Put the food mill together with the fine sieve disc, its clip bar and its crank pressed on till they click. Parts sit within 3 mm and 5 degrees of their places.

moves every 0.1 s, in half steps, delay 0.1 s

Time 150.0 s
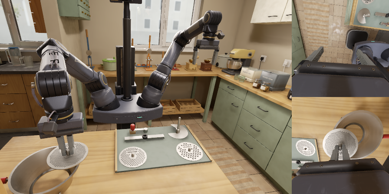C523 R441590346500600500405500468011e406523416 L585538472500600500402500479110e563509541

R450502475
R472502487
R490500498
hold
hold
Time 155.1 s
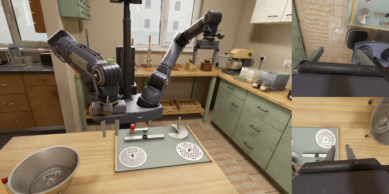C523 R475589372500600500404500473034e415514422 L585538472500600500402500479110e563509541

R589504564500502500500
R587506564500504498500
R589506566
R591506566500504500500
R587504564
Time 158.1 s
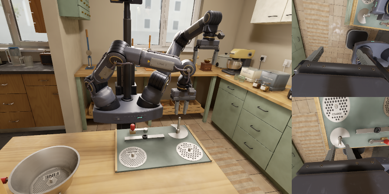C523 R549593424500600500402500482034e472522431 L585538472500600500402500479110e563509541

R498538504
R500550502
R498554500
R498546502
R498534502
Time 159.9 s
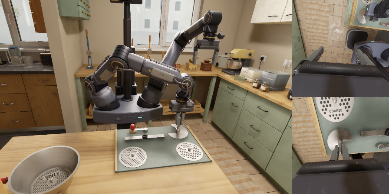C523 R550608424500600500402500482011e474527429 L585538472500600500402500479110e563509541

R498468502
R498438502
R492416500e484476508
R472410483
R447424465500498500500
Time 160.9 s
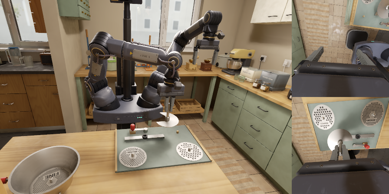C523 R529582410500600500402500480011e455514427 L585538472500600500402500479110e563509541

R407472438500496500500e426488487
R407476438e430488493
R409478440500498502500e436490497
R407480438500498502500
R405482436500496500500
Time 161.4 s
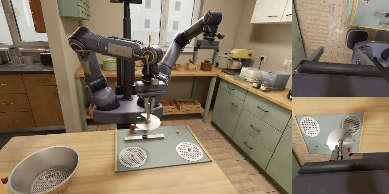C523 R505576393500600500403500477011e436511425 L585538472500600500402500479110e563509541

R407484438
R409484438500498500500
R407484438498498500500
R405486436498498500500
R405488438500496500500e460512493
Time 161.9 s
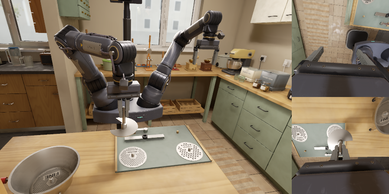C523 R482572376501600500403500475011e421510426 L585538472500600500402500479110e563509541

R407490438e464516489
R407492436500498502500
R405492436498498502500
R407496438
R409496438500498500500
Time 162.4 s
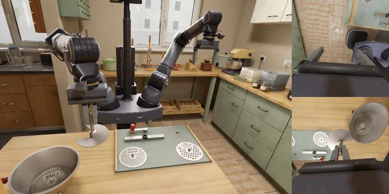C523 R457570359500600500404500472011e412513424 L585538472500600500402500479110e563509541

R407500438500496500500
R409502438
R417504444498498500500
R429504453
R451502469500498500500
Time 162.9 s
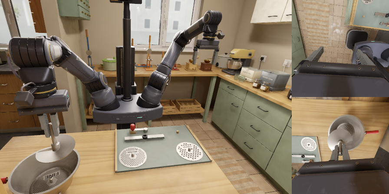C523 R435571344500600500405500470011e409520418 L585538472500600500402500479110e563509541

R472500483
hold
hold
R500498502
hold
hold
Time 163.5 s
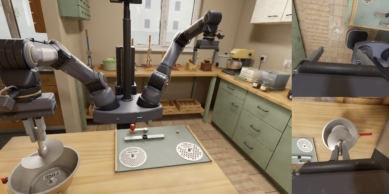C523 R429571340500600500405500469011e409524415 L585538472500600500402500479110e563509541

R500508502
R500520502
R498542502e482508500
R498560502e476514498
R498572502
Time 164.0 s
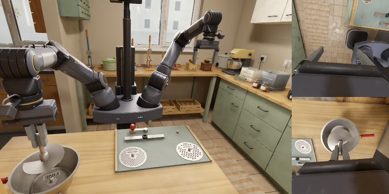C523 R429578340500600500405500469011e407524415 L585538472500600500402500479110e563509541

R500574502
R500564504
R500548502
R498532502
R500526502
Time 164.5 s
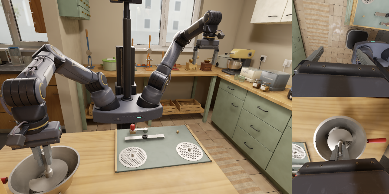C523 R429595340500600500405500469011e403528414 L585538472500600500402500479110e563509541

R500522502
R500518502
R500510502
hold
R498498502
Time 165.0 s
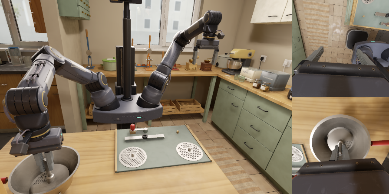C523 R430600340500600500405500469011e403530413 L585538472500600500402500479110e563509541

hold
R498498502500500500523
R500498502
hold
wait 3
R500496502
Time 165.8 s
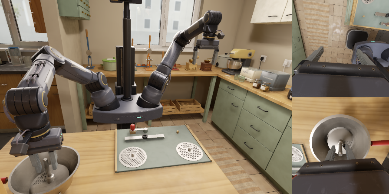C523 R429600340500600500405500469034e403530413 L585538472500600500402500479110e563509541

R498486502
R500470502
R502446504
R508424510498502500500
R522412524
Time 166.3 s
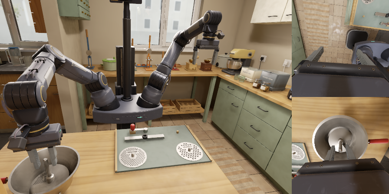C523 R430594340500600500405500469034e404528414 L585538472500600500402500479110e563509541

R539420541500504500503
R559444555e509464528
R571472565500504500505e505466530
R577496573e505468528
R579508573500504500500e510470524
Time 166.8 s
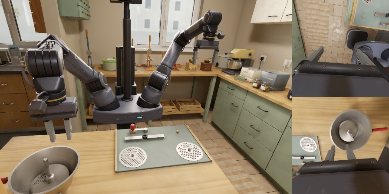C523 R442578351500600499404500472039e406518421 L585538472500600500402500479110e563509541

R577520571502504500500
R577528573502504500505
R575534571
R575534571500502498500
R575536569500504498500
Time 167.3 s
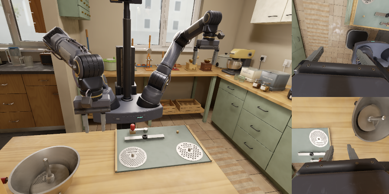C523 R462583369499600500403499475044e410512426 L585538472500600500402500479110e563509541

R573538569500504500504
R571542567500504500500e530502491
R573544569e534506487
R571544569500502498500
R571542567500504498500
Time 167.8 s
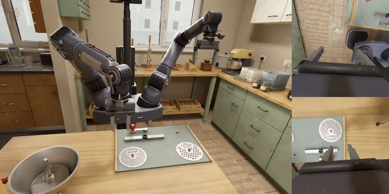C523 R481594387500600500402500478048e418511425 L585538472500600500402500479110e563509541

R569542567
R569544565500504500500
R563540561
R553534551500502500500
R535522535
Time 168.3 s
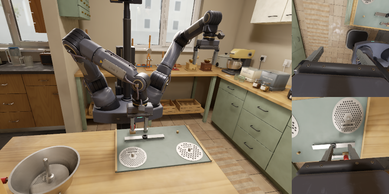C523 R500606404500600500402499482048e432513423 L585538472500600500402500479110e563509541

R518512518500502498500
R506504508
R498500504
hold
hold
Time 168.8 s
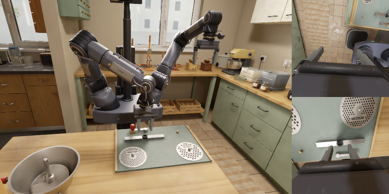C523 R505609409500600500402500483048e437514422 L585538472500600500402500479110e563509541

R500508502
R500520504e504512488
R500534506
R500542504
R500538502
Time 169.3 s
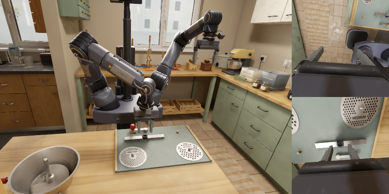C523 R505613409500600500402500483048e438516420 L585538472500600500402500479110e563509541

R498526502
R498512502
hold
hold
R496500502500500500460
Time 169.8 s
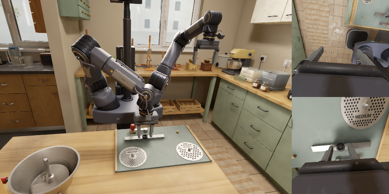C523 R506619409500600500402500483048e440518419 L585538472500600500402500479110e563509541

R496500502500500500460
R496500502500500500460
R498500500500500500460
R498500500
hold
hold
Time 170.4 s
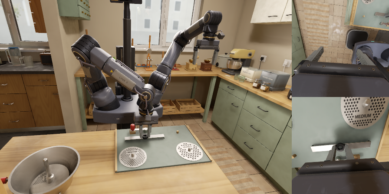C523 R506619409500600500402500482028e440518419 L585538472500600500402500479110e563509541

hold
R498488500
R494472498
R482450488500498500500
R466434473
R449428457500496500500
R437430445500496500500
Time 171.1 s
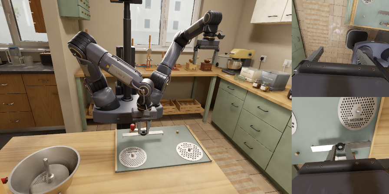C523 R502610406500600500402500482028e435514421 L585538472500600500402500479110e563509541

R431438441500496500500e436488513
R427444439500496500500
R425450435
R423452435500496500500
R421458433
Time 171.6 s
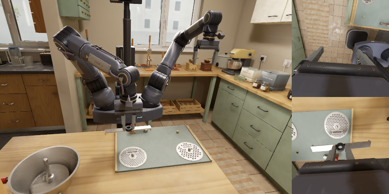C523 R483594389500600500402500478028e417510426 L585538472500600500402500479110e563509541

R419462431500496500500
R421468433
R419470431498496502500
R421476431498496502500e474516490
R417480428498496500500
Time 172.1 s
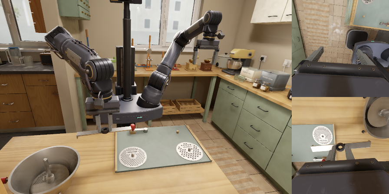C523 R465585372500600500403500475028e410511427 L585538472500600500402500479110e563509541

R417486428500496500500
R419490428500496500500
R419494429
R419498429498496500500
R427500437
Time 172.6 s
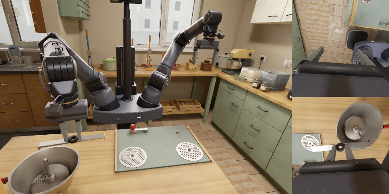C523 R443582353501600500404501472028e406518421 L585538472500600500402500479110e563509541

R439502447500498502500
R457502463500498502500
R476502482
R490498494
hold
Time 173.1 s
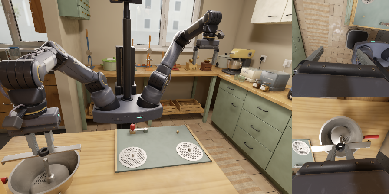C523 R430583340500600500405500469028e406525415 L585538472500600500402500479110e563509541

hold
hold
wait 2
R502498502
hold
hold
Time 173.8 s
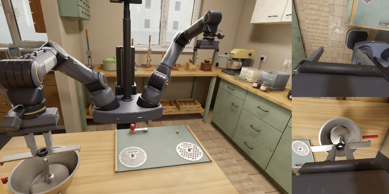C523 R430583340500600500405500469028e406525415 L585538472500600500402500479110e563509541

hold
R498510504
R498520504
R498528504
R500530504
R500532502e488512496
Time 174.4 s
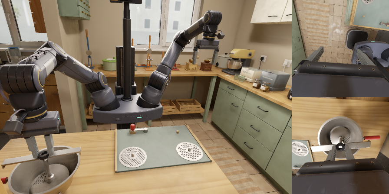C523 R430587340500600500405500469028e405526415 L585538472500600500402500479110e563509541

R500530502
R498530502
R498528502
R498522502
R500518502
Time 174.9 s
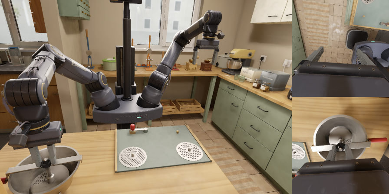C523 R430595340500600500405500469028e403528414 L585538472500600500402500479110e563509541

R500520502
R500526502
R500532502
R500536502
R500538502
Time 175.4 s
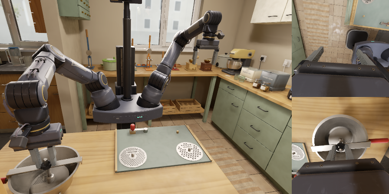C523 R430596340500600499405500469028e403528413 L585538472500600500402500479110e563508541

hold
hold
R500524502
R500512502
R500502502
R500496502
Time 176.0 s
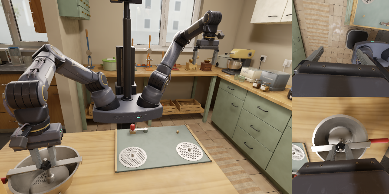C523 R430596340500600499405500469028e403528414 L585538472500600500402500479110e563509541

R500494502
hold
hold
R502494502500500500514
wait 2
R500494502
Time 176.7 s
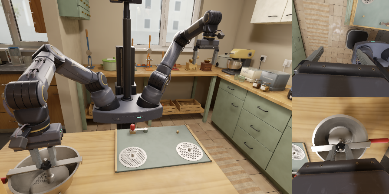C523 R430596340500600500405500470028e403528414 L585538472500600500402500479110e563509541

hold
hold
R498494502
R498480502
R504458506500494500500
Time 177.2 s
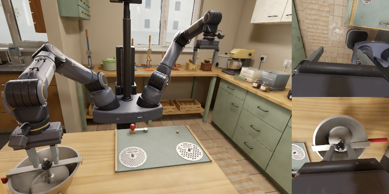C523 R430594340500600500405500469042e403528414 L585538472500600500402500479110e563509541

R512436516500484500500
R529432537500474500500
R551446559498468500500
R567470575500464500500e491462538
R572490583500462500500
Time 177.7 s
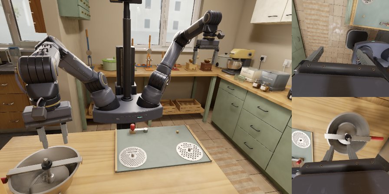C523 R438581349500600499413499452042e404520419 L585538472500600500402500479110e563509541

R574504583500462500500
R573512581500464500500
R574516583502462498500
R571522581502464498500
R573526581500462500503
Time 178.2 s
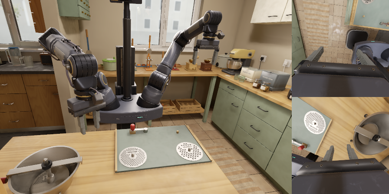C523 R457583370500600500434500425042e404513427 L585538472500600500402500479110e563509541

R571528579500464500500
R573530581500462500500e516502492
R569532579500464500500
R569534579502462498500
R569534579502462498500
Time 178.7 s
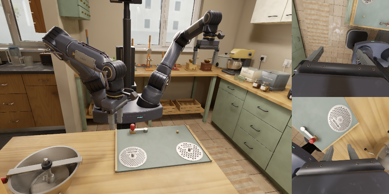C523 R478592393500600500466500406045e410512426 L585538472500600500402500479110e563509541

R571536581500462500500
R569536577500464500500
R569538577500464500500
R569540577500462498500
R563538573500464498500e560524475
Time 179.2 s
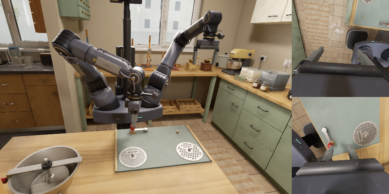C523 R494601411500600499496499400045e420514421 L585538472500600500402500479110e563509541

R557536567500468500500
R541528549500476500500
R525516530500486500500
R510506516500494498500
R502502506
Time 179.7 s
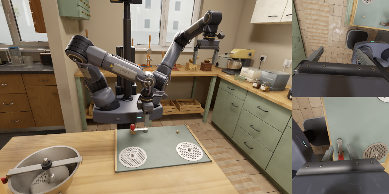C523 R506609424500600500518500402045e435519417 L585538472500600500402500479110e563509541

hold
hold
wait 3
R496498500
R494498500
hold
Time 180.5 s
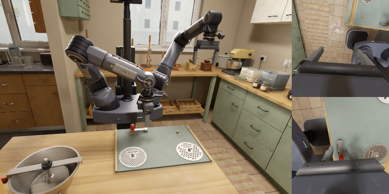C523 R506609424500600500518500402045e435519417 L585538472500600500402500479110e563509541

hold
hold
R498512502
R500526504
R500544504
R500554502
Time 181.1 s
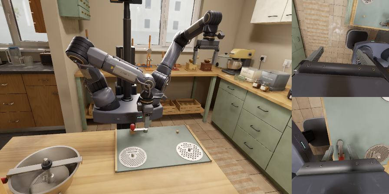C523 R506612424500600500518500402045e435519417 L585538472500600500402500479110e563509541

R498548502
R498534502
R496516502500500500500
hold
hold
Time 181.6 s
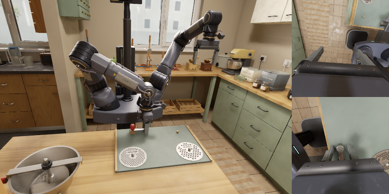C523 R506622424500600500518500402045e439523414 L585538472500600500402500479110e563509541

R498498502500500500460
R498498502500500500460
R498498502500500500460
hold
R498498500500500500463
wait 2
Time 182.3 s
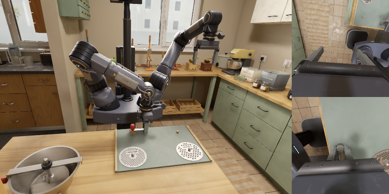C523 R506622424500600500518500402024e439524414 L585538472500600500402500479110e563509541

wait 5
R498486502e494498500
R496472500e486492502
R482452486e466482507
R467438467500498500500
R453432451500496500500
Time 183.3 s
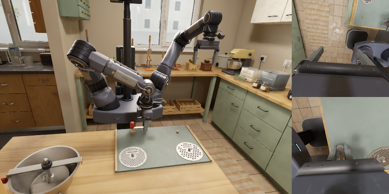C523 R505616423500600500518500402023e436522414 L585538472500600500402500479110e563508541

R443434441500496500500
R435438433
R433444431500496500500
R433450429
R431454429500496500500e442498517
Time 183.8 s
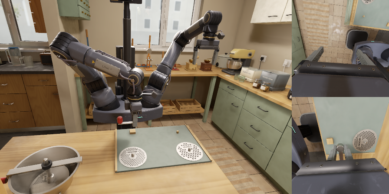C523 R491600407500600500521500402023e417516420 L585538472500600500402500479110e563509541

R429460429e450502513
R429464427498496502500e456502511
R429466425
R427470423500496500500
R425474423
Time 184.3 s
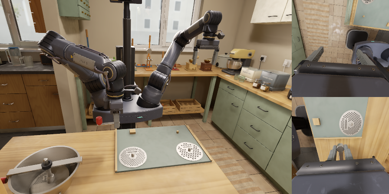C523 R473590388500600500524500403023e405516423 L585538472500600500402500479110e563509541

R425478423500498500500
R425480421498496502500
R427484423
R427488423498498500500
R425492421498496500500e490532476
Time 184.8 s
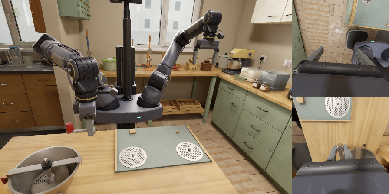C523 R454584367500600500527500404023e399519422 L585538472500600500402500479110e563509541

R423496419e495538470
R427498423500496500500
R433500431
R445502443
R463502459498498502500
